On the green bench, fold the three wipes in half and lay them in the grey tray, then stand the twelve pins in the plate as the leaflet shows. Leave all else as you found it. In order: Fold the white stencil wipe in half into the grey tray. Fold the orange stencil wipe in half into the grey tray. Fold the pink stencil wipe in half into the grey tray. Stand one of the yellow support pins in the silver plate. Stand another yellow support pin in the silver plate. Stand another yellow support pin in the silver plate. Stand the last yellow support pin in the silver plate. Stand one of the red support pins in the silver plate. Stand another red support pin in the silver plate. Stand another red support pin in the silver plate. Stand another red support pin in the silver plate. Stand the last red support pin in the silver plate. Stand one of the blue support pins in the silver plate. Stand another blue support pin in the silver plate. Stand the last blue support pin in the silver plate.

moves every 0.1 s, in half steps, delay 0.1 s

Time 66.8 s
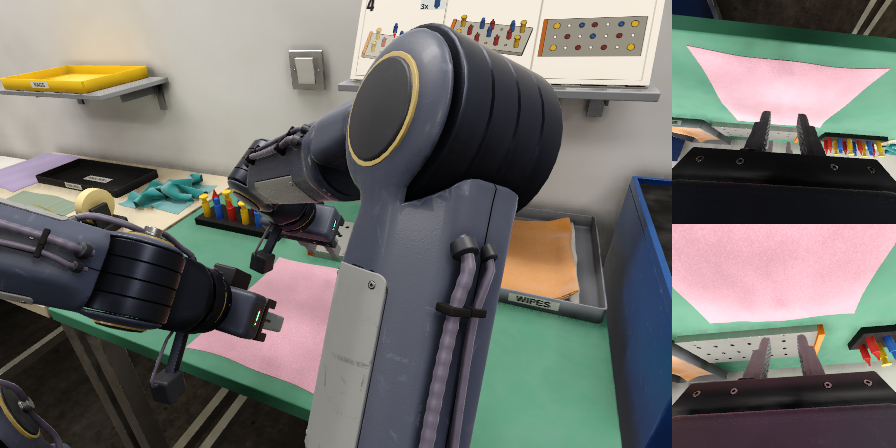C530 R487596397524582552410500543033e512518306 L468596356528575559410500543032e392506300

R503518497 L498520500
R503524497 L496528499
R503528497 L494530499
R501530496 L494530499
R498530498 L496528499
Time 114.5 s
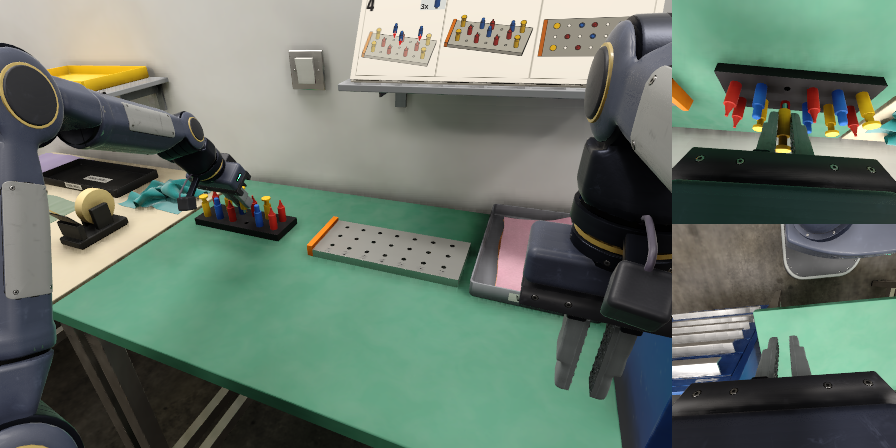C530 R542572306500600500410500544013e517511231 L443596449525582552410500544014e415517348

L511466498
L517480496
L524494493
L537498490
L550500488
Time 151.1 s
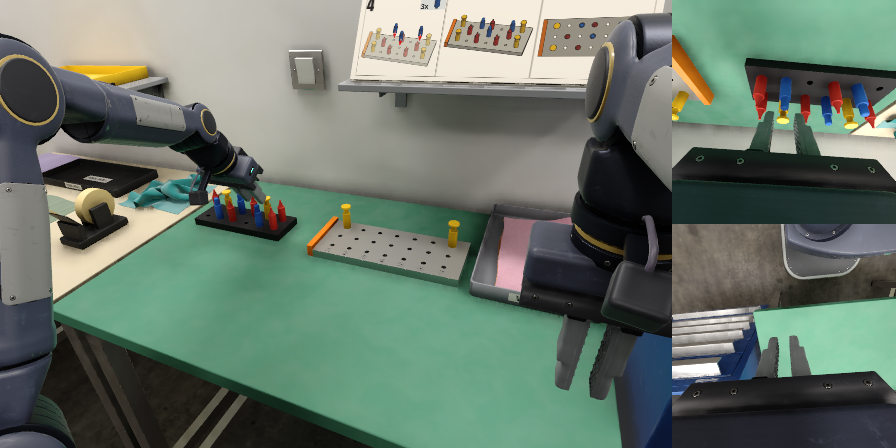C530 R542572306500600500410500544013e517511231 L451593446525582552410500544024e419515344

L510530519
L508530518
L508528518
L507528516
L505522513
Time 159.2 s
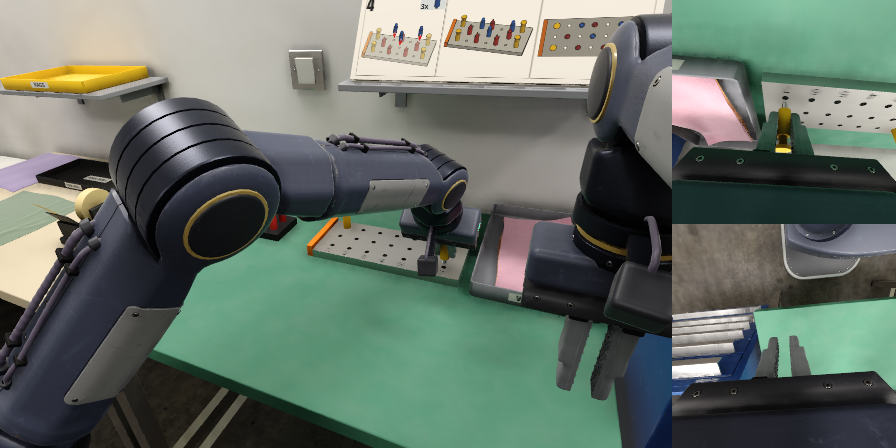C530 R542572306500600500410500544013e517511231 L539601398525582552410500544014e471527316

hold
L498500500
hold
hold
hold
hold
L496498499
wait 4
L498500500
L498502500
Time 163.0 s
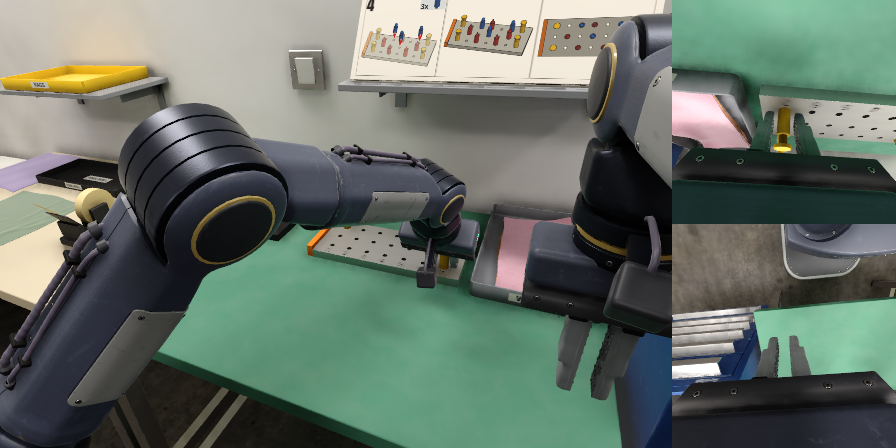C530 R542572306500600500410500544013e517511231 L539605398525582552410500544024e472528316

L487462477
L485458474
L485456472
L485456474
L482464480
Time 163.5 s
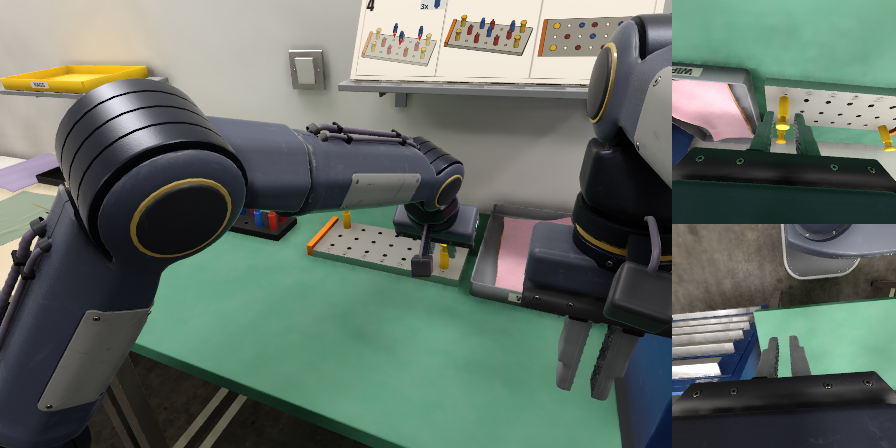C530 R542572306500600500410500544013e517511231 L536595392525582552410500544024e467523310

L480476490
L475486503
L468494514
L460498522
L453498527
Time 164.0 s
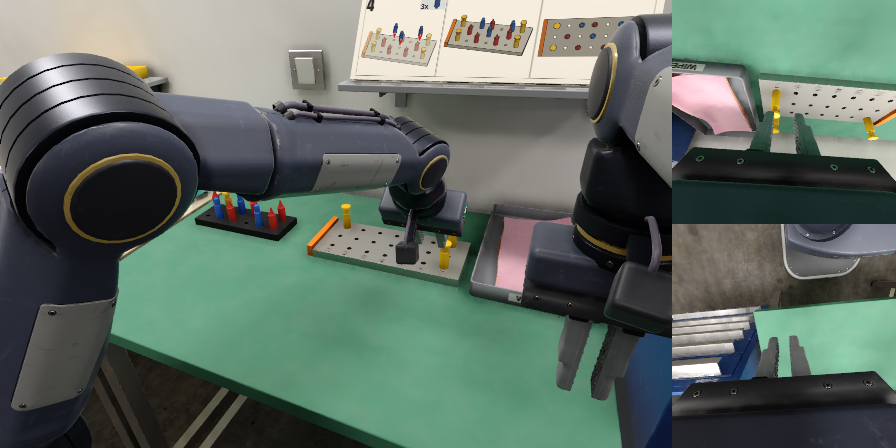C530 R542572306500600500410500544013e517511232 L530589390525582552410500544024e461518308

L449500530
L442500533
L437498536
L432498539
L428498542
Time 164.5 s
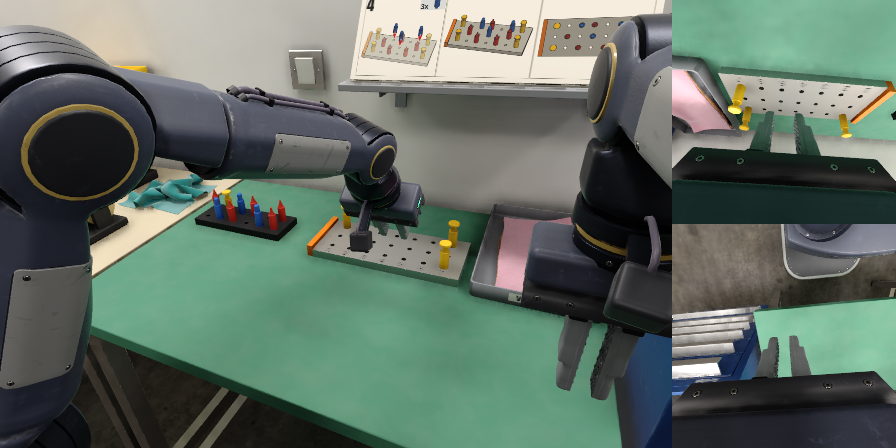C530 R542572306500600500410500544013e517511232 L516590399525582552410500544024e452514314

L425498543e464488523
L421498546e462488525
L421498544e455490529
L416498547
L416498549
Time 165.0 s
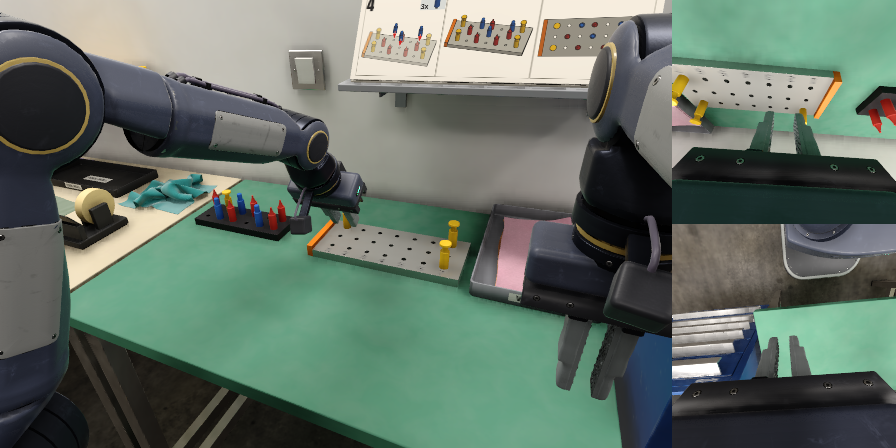C530 R542572306500600500410500544013e517511232 L495590412525582552410500544024e441511322

L414498549
L413498551
L416498547
L416498549
L416498549
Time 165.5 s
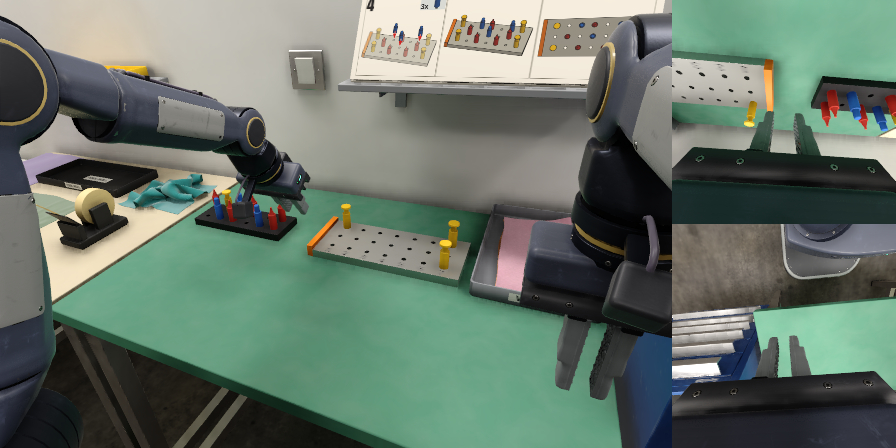C530 R542572306500600500410500544013e517511232 L472590426525582551410500544024e427510331

L418498548
L421498544
L423498543
L428498542
L434498539
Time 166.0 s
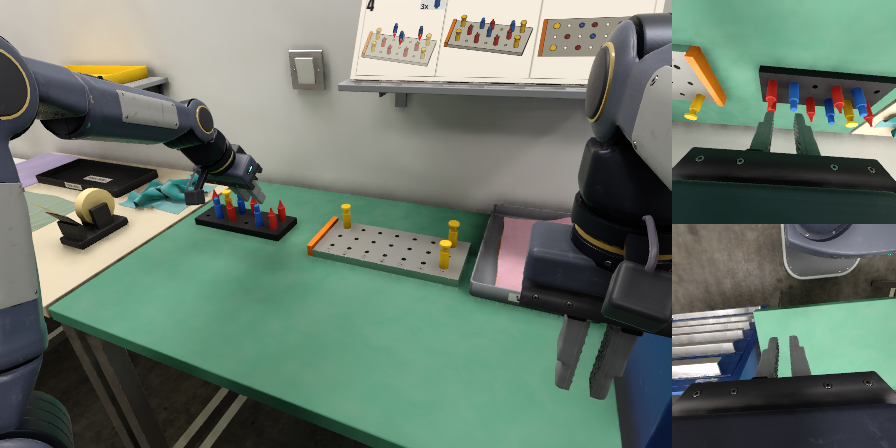C530 R542572306500600500410500544013e517511231 L450590440525582551410500544024e417512339

L439498536
L440498532
L447498529
L453500527
L463500521
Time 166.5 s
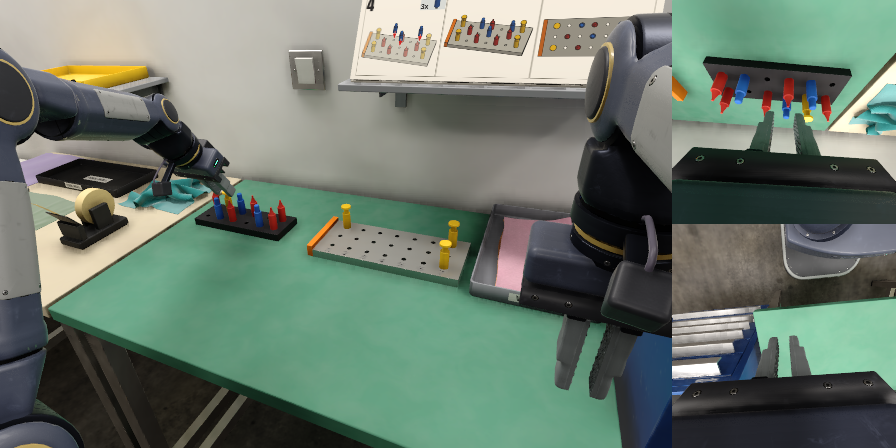C530 R542572306500600500410500544013e517511231 L433589450525582551410500544024e411516346

L468498518
L480504516
L490514516
L500524518
L508532520
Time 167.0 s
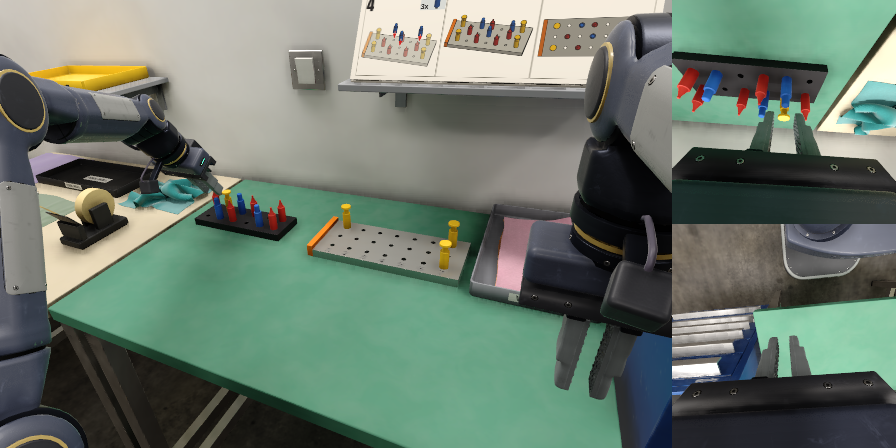C530 R542572306500600500410500544013e517511231 L426591456525582551410500544024e410519351

L512534521e518520529
L512534521
L510532521
L508530518
L507524514
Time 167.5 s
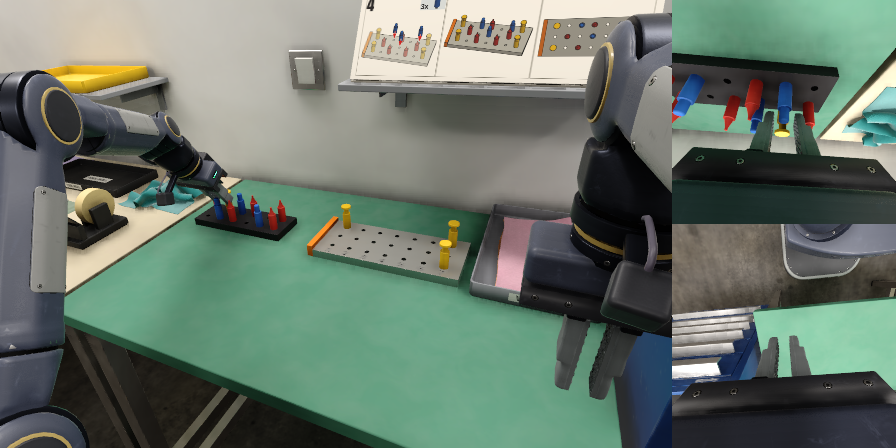C530 R542572306500600500410500544013e517511231 L429601462525582551410500544024e413525359

L506518511
L503512507
L502508502
hold
hold
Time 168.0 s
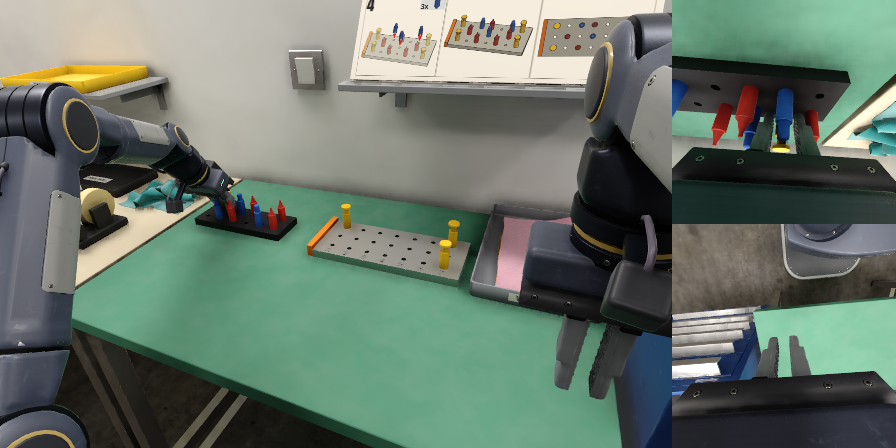C530 R542572306500600500410500544013e517511231 L430606465525582552410500544024e414528363

hold
hold
L500498498
L502498498
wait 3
L500498498500500500475
hold
hold
L498498498
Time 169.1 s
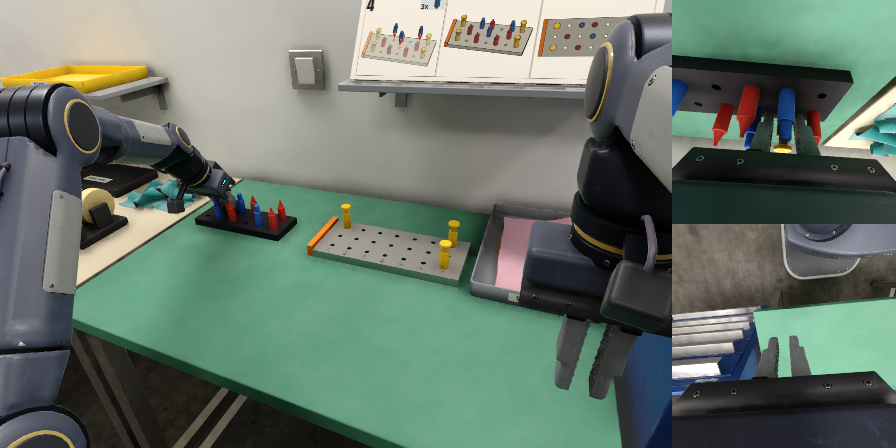C530 R542572306500600500410500544013e517511231 L431606465525582551410500544024e415528363

hold
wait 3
L500496498
L500494498
L500492498
L498490498
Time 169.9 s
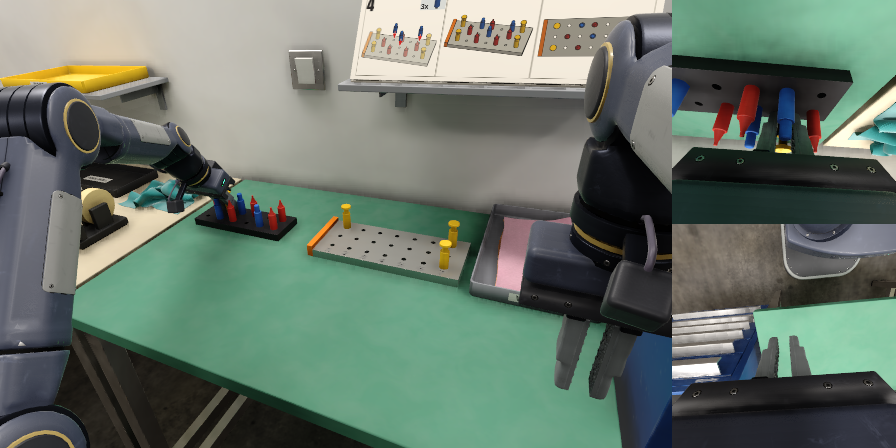C530 R542572306500600500410500544013e517511231 L431606465525582551410500544014e415528362

L498486498
L498480498
L500476498
L500472498
L500466498
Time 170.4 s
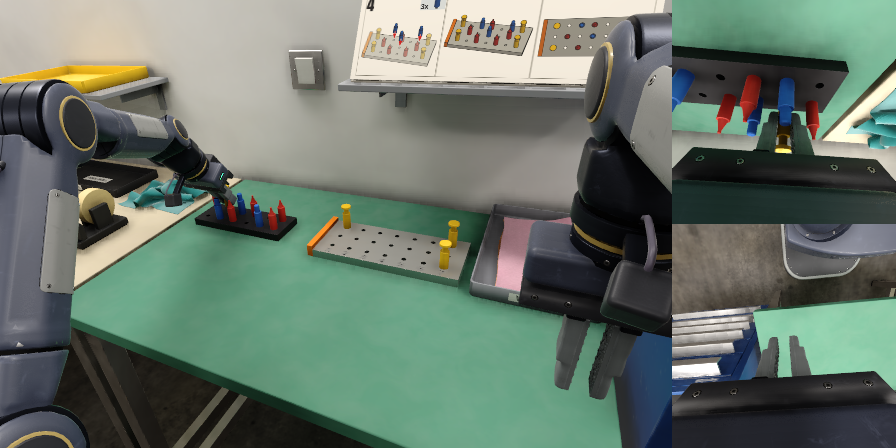C530 R542572306500600500410500544013e517511231 L430602465525582552410500544014e415527361

L503462497
L505458497
L505458495
L506466493
L506476493
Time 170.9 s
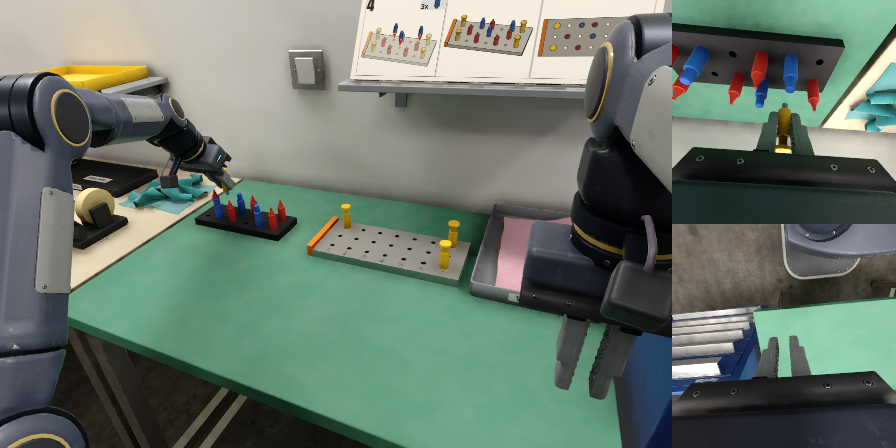C530 R542572306500600500410500544013e517511231 L431592465525582551410500544014e415524358

L510486490
L520494484
L529498478
L539498472
L546498465
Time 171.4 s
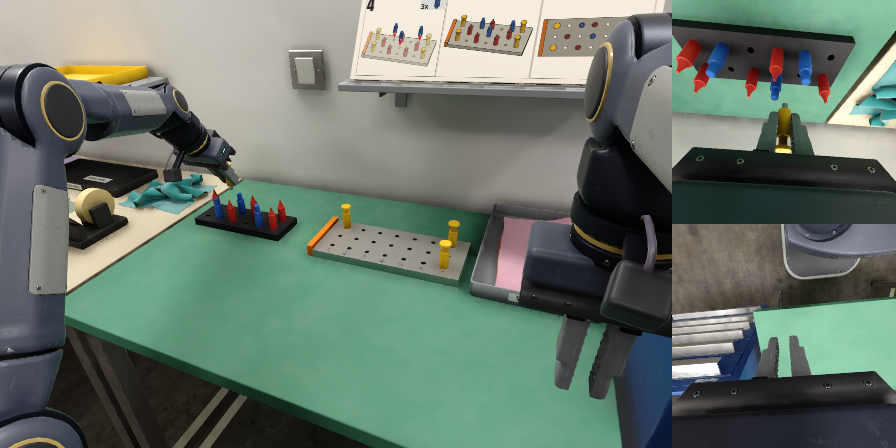C530 R542572306500600500410500544013e517511231 L436589461525582552410500544014e416522355

L554498458
L559498453
L564498450
L568498449e534482466
L573500448e536484465
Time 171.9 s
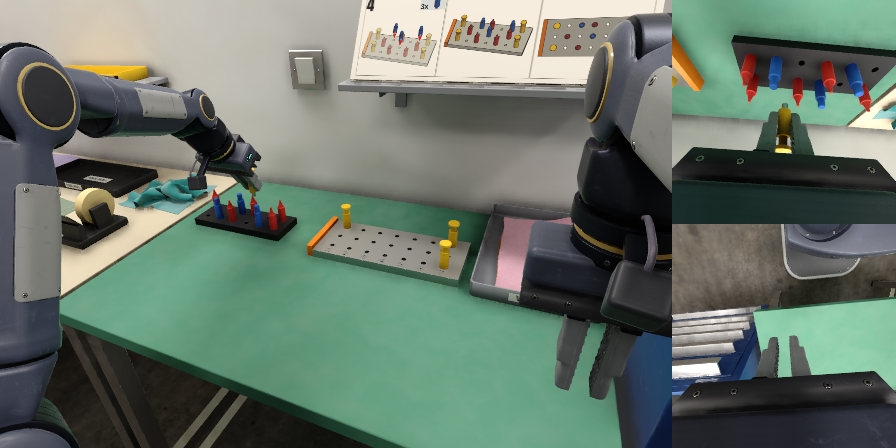C530 R542572306500600500410500544013e517511231 L451588450525582552410500544014e421516347

L573500446
L569498447
L568498449
L568498451
L563500454
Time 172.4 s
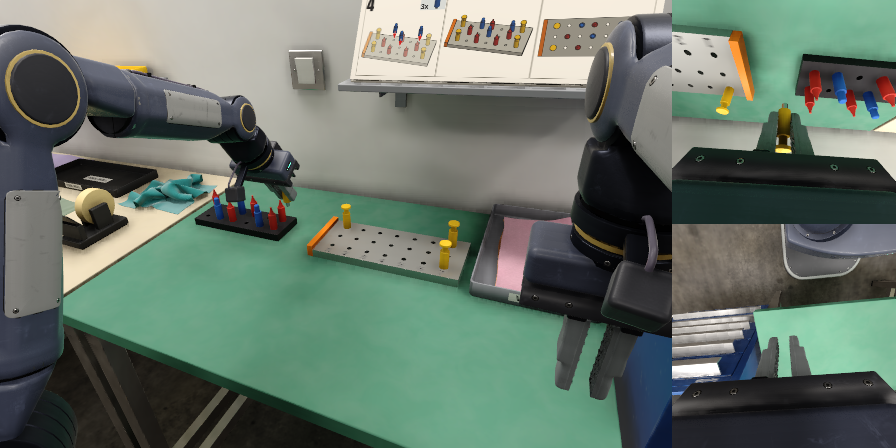C530 R542572306500600500410500544013e517511231 L471588436525582552410500544014e430513337

L556500459
L549500463
L542498468
L530498476
L520500482
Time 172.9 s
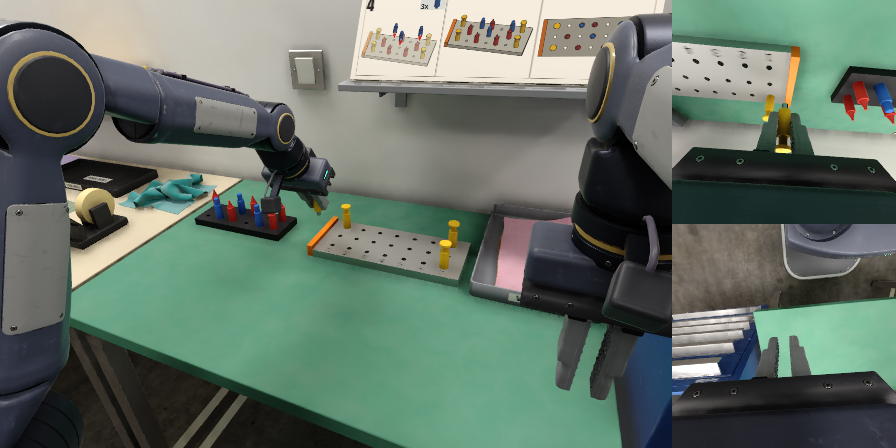C530 R542572306500600500410500544013e517511232 L486589425525582552410500544014e437512330

L513506488
L508514491
L506526493
L503534495
L503534497
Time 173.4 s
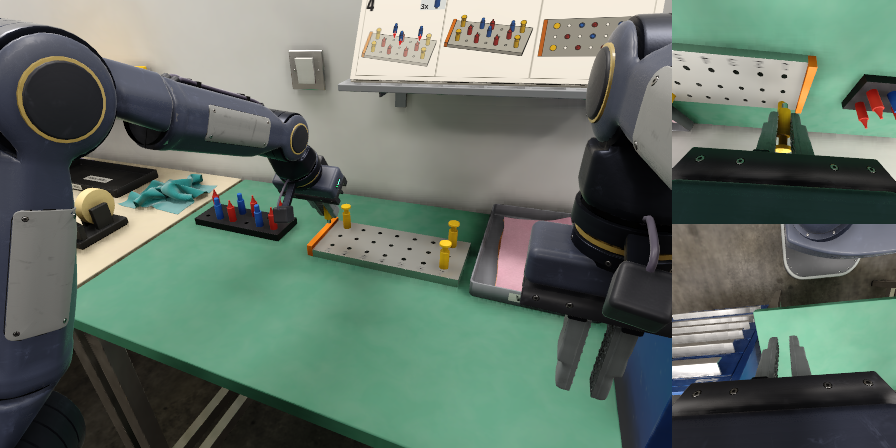C530 R542572306500600500410500544013e517511231 L490592422525582552410500544014e440512329

L501532496
L498526498
L498522500
L498516498
L498512498
